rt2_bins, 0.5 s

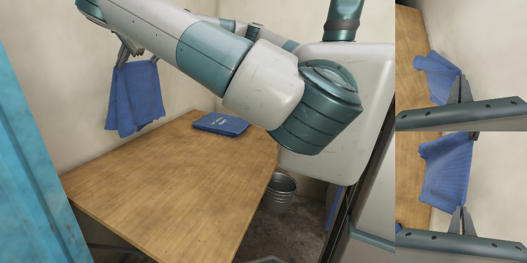R 847 -260 442, 71 11 -69, 69 2 72, 6. L 845 -44 443, 72 -11 -69, 69 2 72, 3. Base. Camera 63 585 538, 48 -78 -41, -85 -52 -1

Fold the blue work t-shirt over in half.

0 125 128 130 128 128 128 246 125 128 130 128 128 128 252 56 112 128
